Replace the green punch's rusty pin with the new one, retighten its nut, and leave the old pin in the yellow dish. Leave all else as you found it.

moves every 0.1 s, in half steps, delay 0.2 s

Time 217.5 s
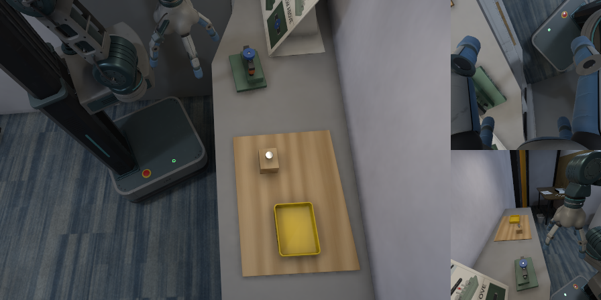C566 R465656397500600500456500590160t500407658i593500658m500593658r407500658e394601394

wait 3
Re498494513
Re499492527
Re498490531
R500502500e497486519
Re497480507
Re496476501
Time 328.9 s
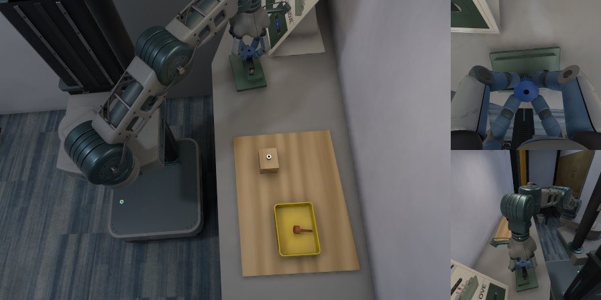C566 R510676412500600500436500423032t500475657i526500657m500526657r476500657e464620359

R500502500500550502500t500506497i489499495m500489495r511499495
R500502500500576502500t500507497i487499494m500487495r513499494e498494502
R500500500500596500500t500508496i485499493m500486493r515499493
R500500500500606500500t500510496i483499492m500484493r517499492
R500500498500608500500i483499492r517499492e497506505
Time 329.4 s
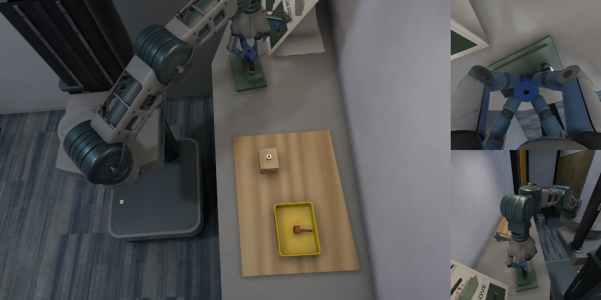C566 R510676412500600500409500460032t500475656i526500657m500526657r476500657e463619359

R500500498498606500500t500509496i483499492r517499492
R500500498500606500500i483499492r517499492e499508504
R500500500500606500500i484499493r517499492
R500500498500606500500i484499493r517499493
R500500498500608500500i484499493r517499493
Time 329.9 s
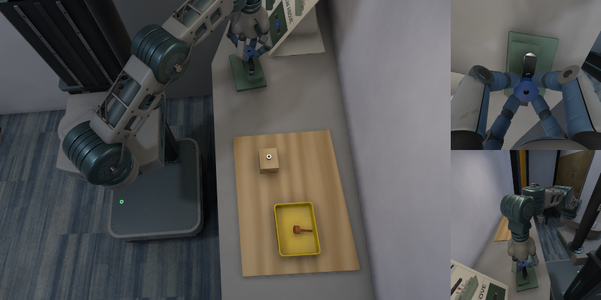C566 R510676412500600500415500553031t500475656i526500656m500525657r476500657e462619359

R500500498500608500500i484499493r517499493
R500500498500606500500i484499492r517499492
R498502498498604500500i483499493r517499492
R498502498498604500500i483499493r517499492
R498500500498606500500i484499493r517499492e502498491
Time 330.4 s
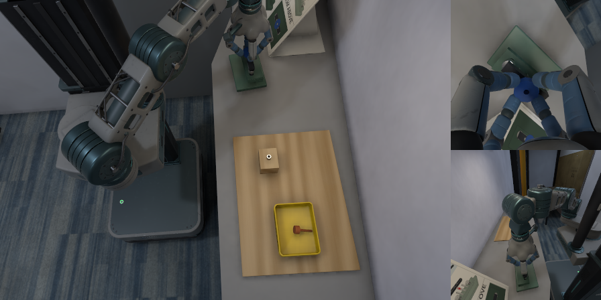C566 R510676412500600500497500600031t500475656i526500656m500525657r476500657e460621362

R498500500500606500500i483499492r517499492
R498500498500608500500i483499492r516499492e506488480
R498502500500608500500i483499492r517499492
R498500500500608500500i484499493r517499492
R498500500500606500500i483499493r516499493e507494493
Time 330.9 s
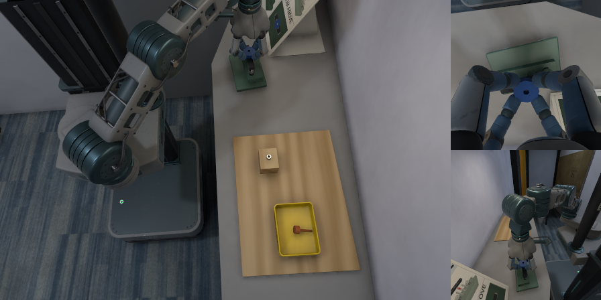C566 R510676412500600500580500560031t500475656i526500656m500525657r476500657e460618361

R498502500500604500500i483499492r516499492e506488487
R498500500502606500500i483499493r517499493
R498500500500606500500i483499492r516499492e502512498
R498502502500606500500i483499492r516499492
R500502502500606500500i483499492r516499492
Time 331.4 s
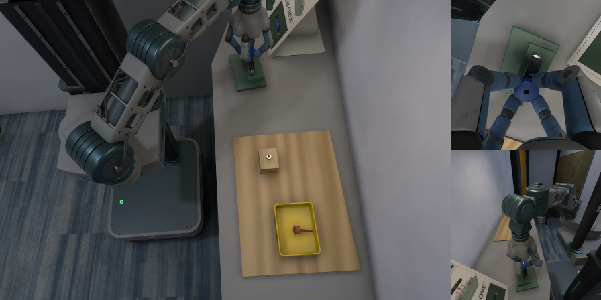C566 R510676412500600500594500466031t500475656i526500656m500525657r476500657e460617360

R498500502500606500500t500509497i484499493r517499493
R498502502500606500500i484499493r517499493e497514507
R500502502500606500500i483499493r517499493
R500502500500606498500i483499492r517499492
R500502502500606498500i483499492r517499492
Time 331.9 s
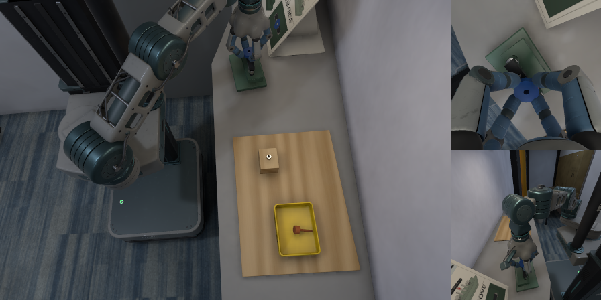C566 R510676412499600500525500403031t500475656i526500656m500525657r476500657e460620362

R500502502500606498500i483498493r517498492
R500502500500606500500i483498492r517498492
R500502500498604500500i483498492r517498492
R500502500498588500500i483498492r517498492
R500502500498566498500i483498493r517498492
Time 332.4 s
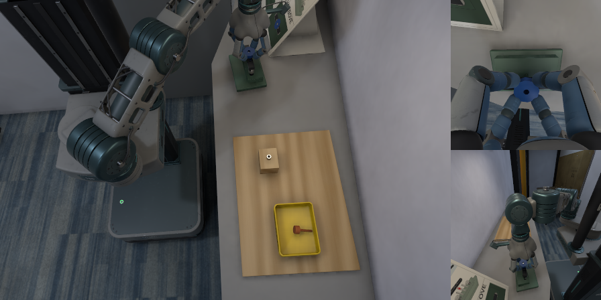C566 R510676412500600501434500425031t500475656i526500656m500525657r476500657e460621367

R500502500498538498500i483498492r517498492
Ri483498493r517498492
Ri483498492r517498492
Ri483498492r517498492
Ri483498492r517498492
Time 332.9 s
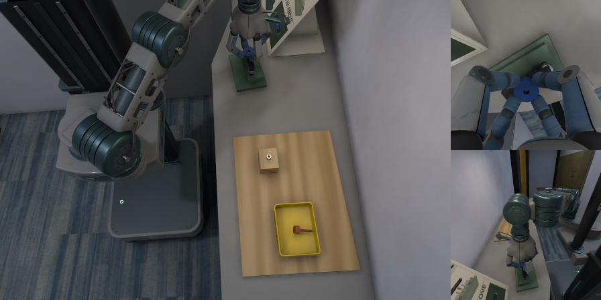C566 R510676412500600500409500459031t500475656i526500657m500525657r476500657e460620370

Rt500504498i491499496m500492496r509499496
R500502498500496500500t500499500i500500501m500499500r500500501
R500502498500486500500t500498500i502500500m500502500r498500500
R500502498500472500500t500496500i504500500m500504500r496500500
R500502500500448500500t500496500i504500499m500505500r496500499
R500498500500418500500i503500500
R500498500500398500500t500498500r496500500
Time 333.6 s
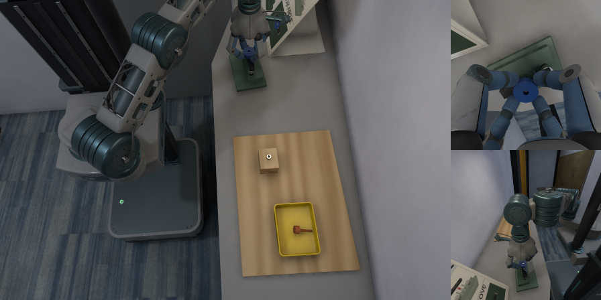C566 R510677412500600500416500446038t500472656i529500657m500528657r473500657e460620370

R500498500500392500500t500498501i502500501m500502501r496500501
R500498500502390502500
R500498500502392502500r498500500
R502498498502394500500t500499500m500501500
R500498500502392500500
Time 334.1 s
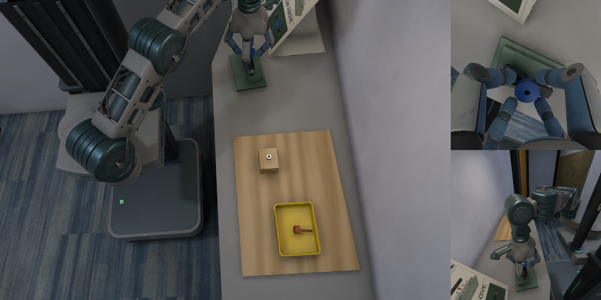C566 R510677412500600499493499400045t500468657i532500657m500532658r468500658e459620365

R500498500500392500500
R502498500500394500500
R502498500500394502500
R500498500500392502500
R500498500500392500500e503466493
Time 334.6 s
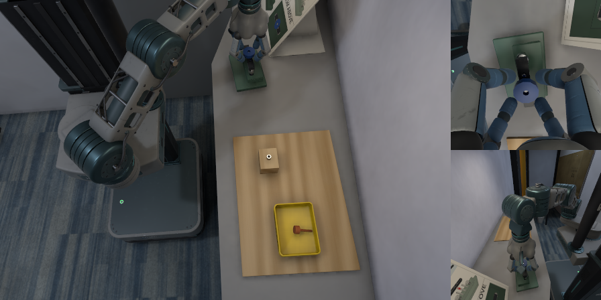C566 R510677412500600500579500439047t500467657i532500657m500533658r467500657e460617361

R500502500500392500500
R498500500500392500500
R500500498500392500500
R500498498500392500500
R498498500500392500500
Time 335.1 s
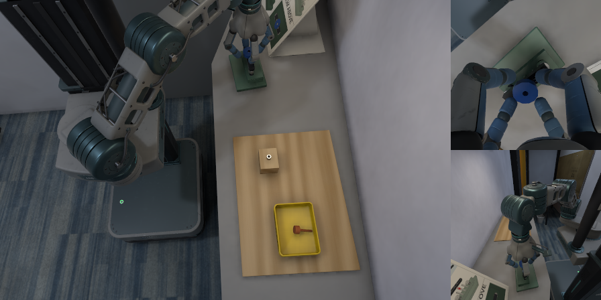C566 R510677412500600500594500533047t500467657i532500657m500533658r467500657e461612360

R500500500500392500500e502502500
R500500500500392500500
R500500500500392500500
R500498502500392500500
R500500500500392500500
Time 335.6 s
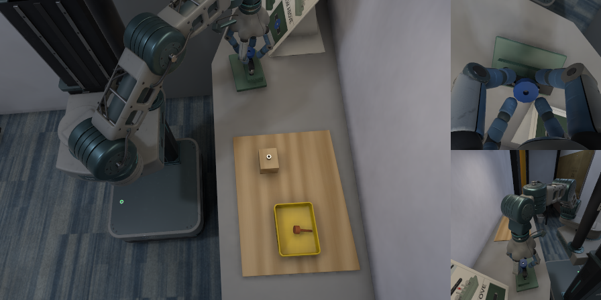C566 R510676412500600500524500597047t500467657i532500657m500533658r467500657e461612359

R500500500500392500500
R500498500500392500500
R500498500500392500500
R498500500500392498500
R498500500500392498500
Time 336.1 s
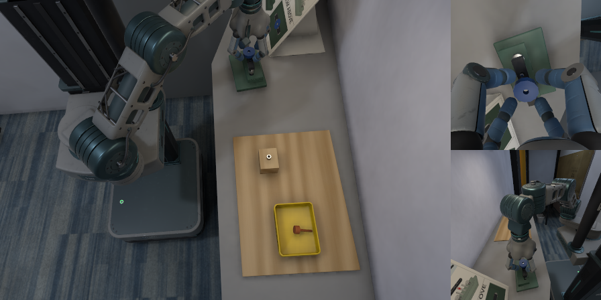C566 R510676412499600500432500573047t500467657i532500657m500533658r467500657e461611359

R498500500500392500500e500502500
R500500500500392500500
R500500498500392500500
R500498500500392500500
R500498500500408500500
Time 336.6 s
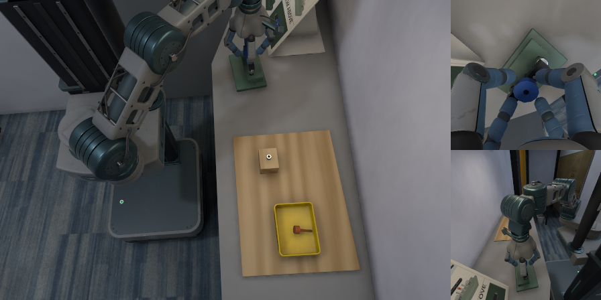C566 R510676412500600500401500483047t500467657i532500657m500533658r467500657e461612360

R500500500500436500500
R498500500500456500500
R500500498500466500500
R499502496500480498500
hold
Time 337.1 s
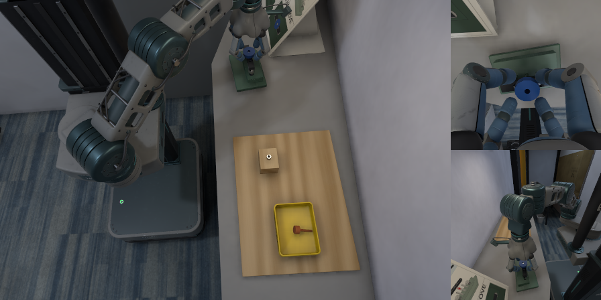C566 R510676412499600500432500426047t500467657i532500657m500533658r467500657e462615359

hold
hold
Rt500501500i499500500m500499500r501500500
Rt500505500i495500500m500495500r504500500
hold
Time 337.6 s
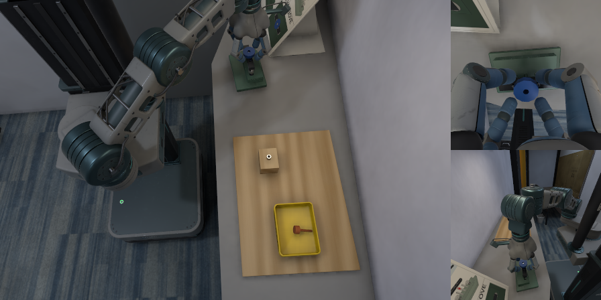C566 R510676412500600500436500423047t500467657i532500657m500533658r467500657e462621359

Rt500505500i495500500m500495500r504500500
Rt500505500i495500500m500495500r504500500
Rt500505500i495500500m500495500r504500500
Rt500499500i500500499m500495500r504500500
Rt500499499i500500499m500500499r505500500
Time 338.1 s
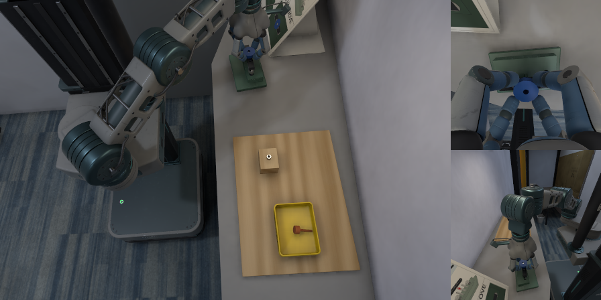C566 R510676412500600500436500423034t500473658i527500658m500527658r473500657e462621359

Rt500505498i493500497m500494497r505500498
Rt500511497i486500495m500488495r510500496
Rt500511496i484500494m500486494r511500494
R500500500500514500500
R500500500500536500500
R500500500500566500500r511500495e506494497
R500500500500590500500m500486494r512500495
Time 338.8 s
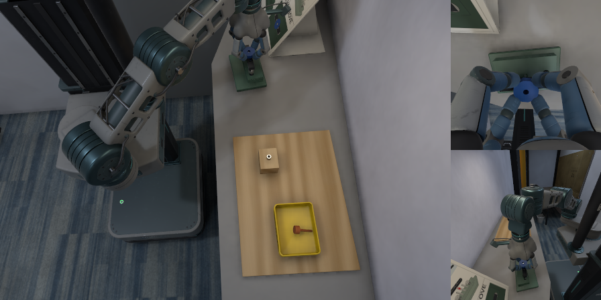C566 R510676412500600500434500425031t500475657i525500657m500525657r475500657e462621359

R500500500500602500500t500511496i484500493m500484493r514500494
R498500500500608500500t500512495i482500492m500482492r516500493e498496500
R500500500500608500500i481500492m500481492
R500500500500608500500e500496500
R498500500500608500500
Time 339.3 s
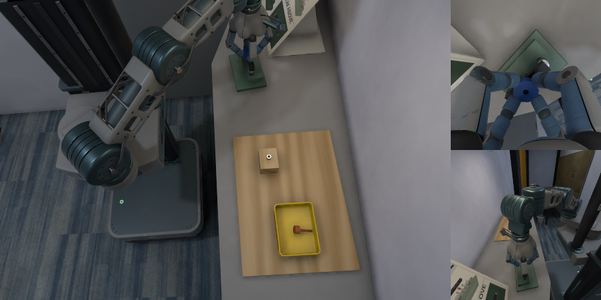C566 R510676412500600500400500505030t500475657i525500657m500525657r475500657e462621359

R500500500500606500500e498498500
R498500500500606500500
R500500500500608500500
R500500500500608500500
R498500500500608500500
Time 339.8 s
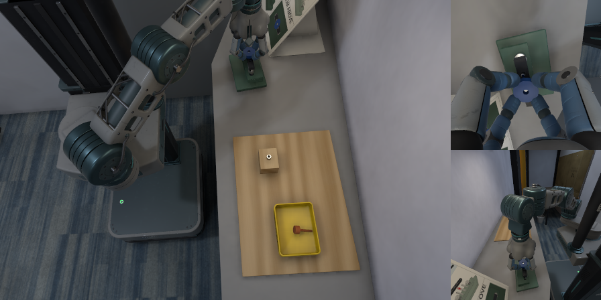C566 R510676412500600500440500580030t500475657i525500657m500524657r475500657e461620360

R498500500500606500500
R498500500500606500500e502478489
R498500500498606498500e506442478
R498500500500612500500
R498500502500610500500
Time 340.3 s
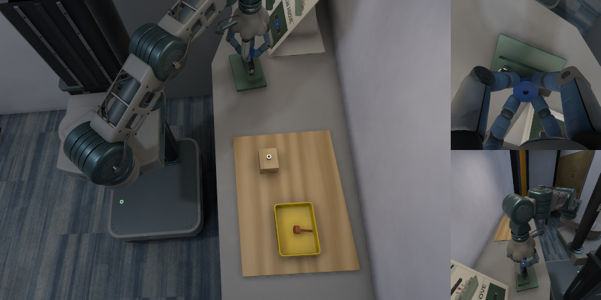C566 R510676412500600500532500595030t500475657i525500657m500524657r475500657e460620362

R498500500502608500500
R498500500500608500500
R498500500500606500500m501482491r517499492e500506500
R498500502500606500500e500500500
R498500500500608500500
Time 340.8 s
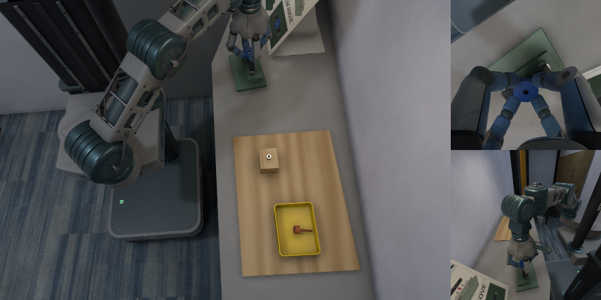C566 R510676412500600500597500524030t500475657i525500658m500525658r475500657e461616360

R498500502500608500500e502508502
R498500502500608500500
R498500500500606500500
R498500500500606500500
R498500502500608500500
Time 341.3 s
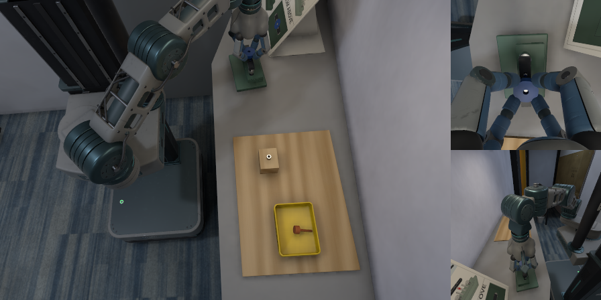C566 R510677412500600500574500433030t500475657i525500657m500525657r475500657e461618360

R498500502500608500500
R498500502500608500500
R498500502500608498500e496494511
R500500500498608500500
R498500502498606500500
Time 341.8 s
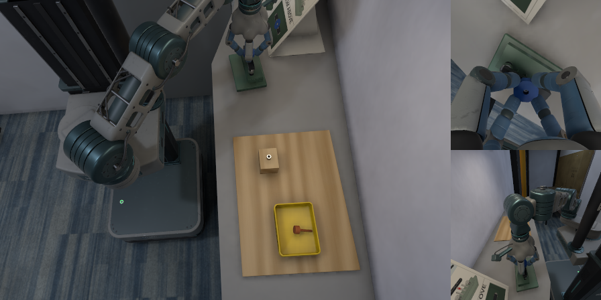C566 R510677412500600501485501401030t500475657i525500658m500525657r475500657e459621364

R498500502500596500500
R500500500500578498500
R500500500498550500500
R500500500498522500500
Ri481499491m501481491r516499492
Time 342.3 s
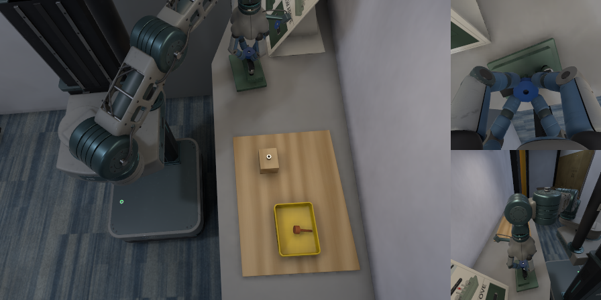C566 R510677412500600500414501449030t500475657i525500658m500525657r475500657e460621368

Rt500511496i483499492m501483492r515499493
Rt500508497i487499494m501487494r511499495
Rt500506498i490499496m501491496r508499497
R500500500500498500500t500502499i497500499m500497499r502500499
R500500500500492500500t500499500i501500500m500501500r499500500
R500500500500480500500t500497500i503500500m500503500r497500500
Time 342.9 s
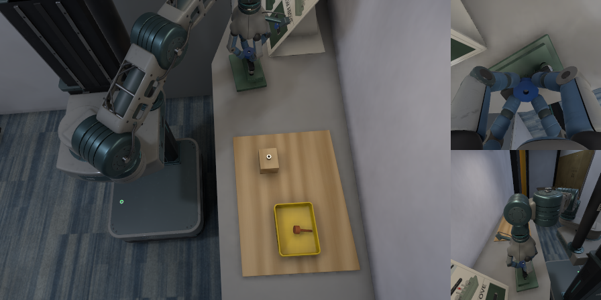C566 R510677412500600499409500458031t500475657i525500658m500525657r475500657e460620369

R500500500500462502500t500495500i506500500m500505500r495500500
R500500500500432502500t500493500i507500500m500507500r492500500
R500500500502406500500t500495500r495500500
R498500498502394500500t500498500i502500500m500503500
R500498498502392500500
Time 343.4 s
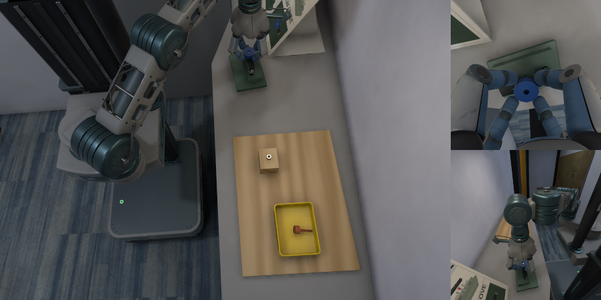C566 R510677412500600499425499433042t500469658i531500658m500530658r469500657e460620368

R500498500500392500500
R500498500500392500500
R500500500500392502500
R502498500502394502500
R502498500502394502500
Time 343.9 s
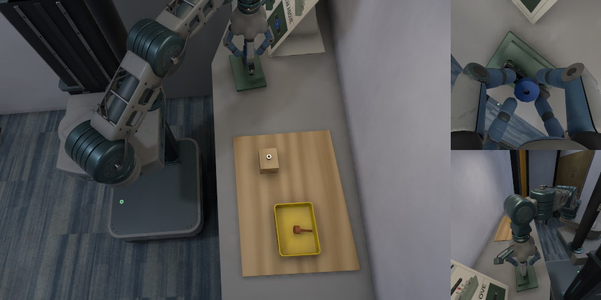C566 R510677412500600499515499401047t500467658i533500658m500533658r467500657e459618363

R502498500500392500500
R502498500500392500500
R502500500500394500500
R498502500500394502500
R498502500500392502500
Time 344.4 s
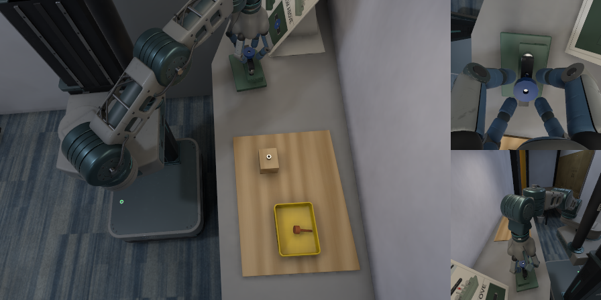C566 R510676412500600500591500458047t500467658i533500658m500533658r467500657e462623360

R498502500500392502500e485484505
R500500500500392500500e474434505
R496498499500386500500
R500496498500388498500
R502500498500392500500
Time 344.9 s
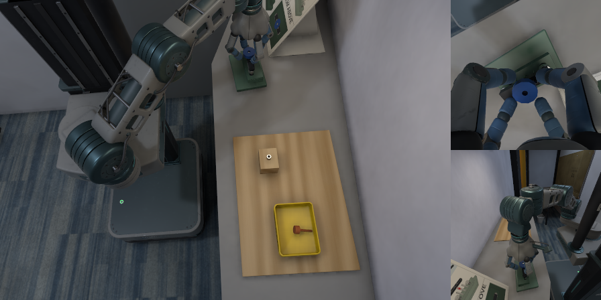C566 R510677412499600500586501551047t500467658i533500658m500533658r467500657e462615359

R500498500500392500500
R498500502500392498500
R500500500500392498500
R500500500500392500500e500500500
R500500500500392500500
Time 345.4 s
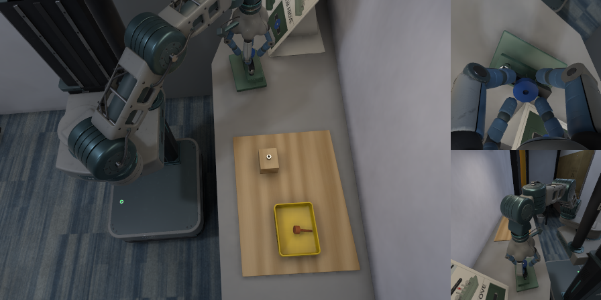C566 R510677412500600500502500600047t500467658i533500658m500533658r467500657e461612359

R500500500500392500500
R498498500500392500500
R500500500500392500500
R500500500500392500500
R500498500500392500500
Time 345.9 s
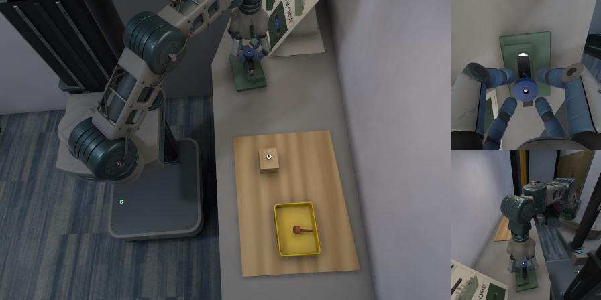C566 R510677412500600500413500549047t500467658i533500658m500533658r467500657e461611359

R498498500500392500500
R500500500500390500500
R498500500502398500500
R498500500502428500500
R500500500500456500500
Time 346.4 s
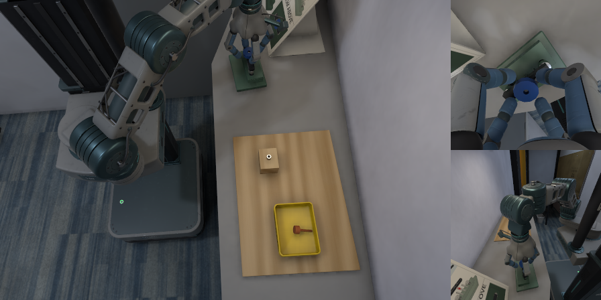C566 R510677412499600500407499462047t500467658i533500658m500533658r467500657e461611360

R500500500500470498500
R500500498500474498500
R499502496500482498500
R500502500500492500500
hold
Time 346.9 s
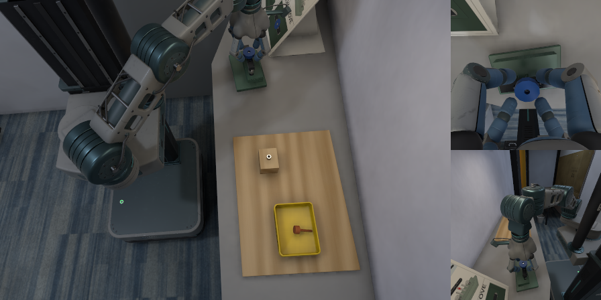C566 R510676412500600500433500425047t500467658i533500658m500533658r467500657e462620359

hold
hold
Rt500505500i494500500m500494500r504500501
hold
Rt500505500i494500500m500494500r505500500
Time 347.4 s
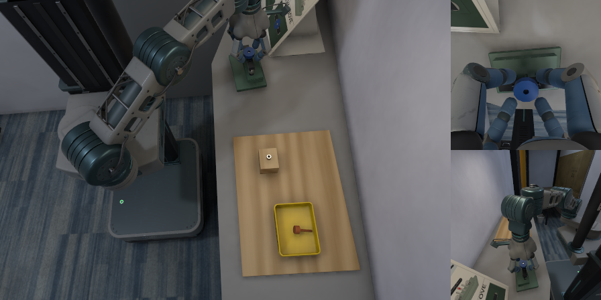C566 R510677412500600500436500423047t500467658i533500658m500533658r467500657e462621359

Rt500505500i494500500m500494500r506500500
Rt500505500i494500500m500494500r506500500
Rt500503500i499500499m500499500r506500500
Rt500502499i496500498m500496498r502500499
Rt500507497i488500495m500489495r509500496
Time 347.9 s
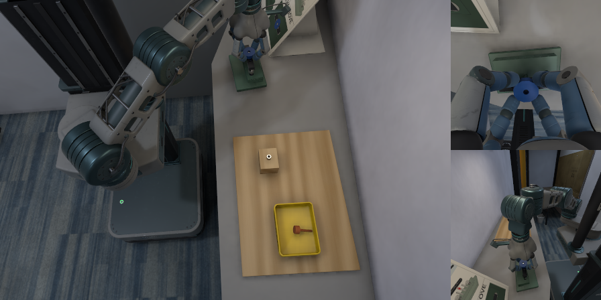C566 R510677412500600500436500423033t500474658i526500659m500526658r474500658e462621359

Rt500510495i483500493m500484493r513500493
Rr513500494
R500498500500506500500
R500498500500526500500
R500498500500554500500e504498499
R500498500500582500500r513500494
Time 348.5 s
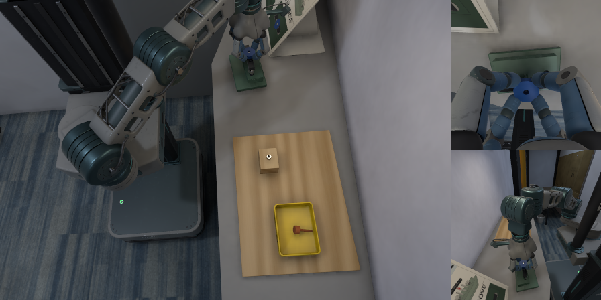C566 R510677412500600500435500424031t500475657i525500658m500525658r475500657e462621359

R500498500500598500500t500510496i483500492m500483492r515500493e502500502
R500498500500606500500t500511495i481500491m500481491r517500492
R500498500500608500500t500512495i480500491m500480491r518500492
R498498500500606500500
R498498500500604500500e496496503
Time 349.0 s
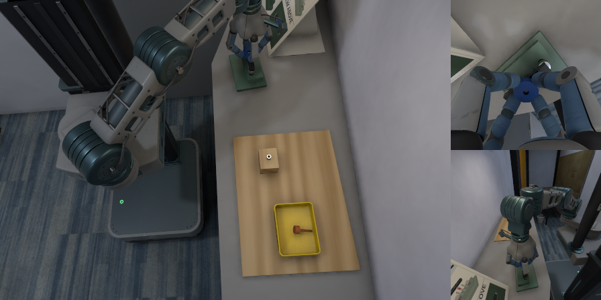C566 R510677412500600500401500487030t500475657i525500658m500525658r476500657e462620359

R500498500500604500500
R500498500500606500500
R498498500500606500500
R498498500500606500500
R498500500500606500500
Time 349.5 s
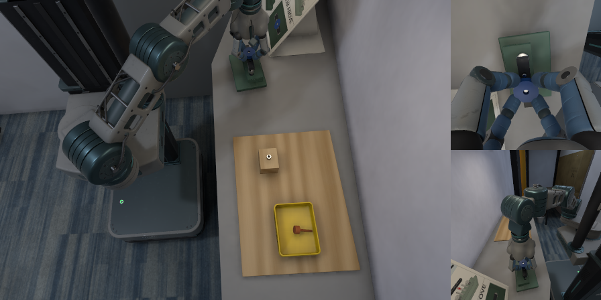C566 R510677412500600500433500574030t500475657i525500658m500525658r476500657e461620360

R498498500500608500500e504478491
R498498500498608500500
R498498500500612500500
R498498500500610500500
R498500500500606500500e503496495
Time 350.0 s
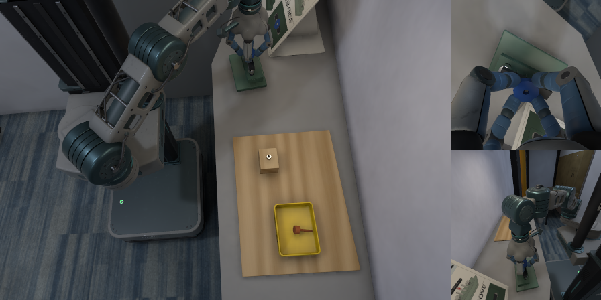C566 R510677412500600500523500597030t500475657i525500658m500525658r476500657e460620361

R498500502500606500500
R498498500500608500500
R498498502500608500500e501502496
R498500502500608500500
R498498500500606500500
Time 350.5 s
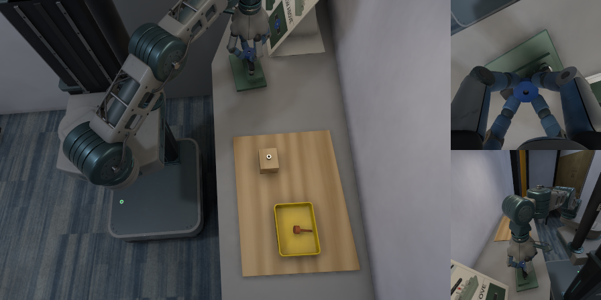C566 R510677412500600500594500534030t500475657i525500658m500525658r476500657e460620362

R498500502500608500500e500506500
R498500502500608500500e504502491
R498498500500608500500
R500500502500608500500
R498500502502608500500
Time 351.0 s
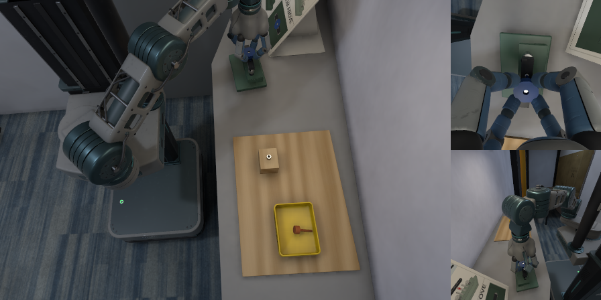C566 R510677412500600500580500440030t500476657i525500658m500525658r476500657e460619361

R498500502502606500500
R498500502500606500500
R498500502498608500500
R498500502498608498500
R500500500500608498500
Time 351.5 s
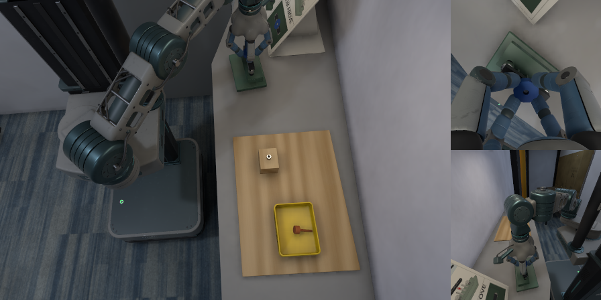C566 R510677412499600500495500400030t500476657i525500658m500525658r476500657e460622365

R500500500500604500500
R500500500500588500500
R500500500498566500500
R500498500498536500500
hold
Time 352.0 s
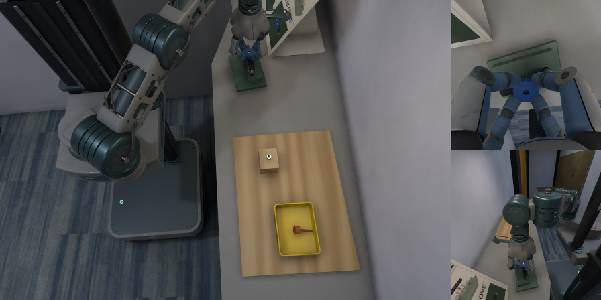C566 R510677412500600500417500444030t500475657i525500658m500525658r476500657e460621371

hold
Rt500510496i483500492m501483492r516500492
Rt500508497i486500494m501486494r513500494
Rm501486494
Rm501486494
Rm501486494
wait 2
Rt500506498i490500496m501490496r509500496
R500498500500494500500t500502500i497500499m500497499r503500499
R500498500500482500500t500499500i501500500m500501500r499500500
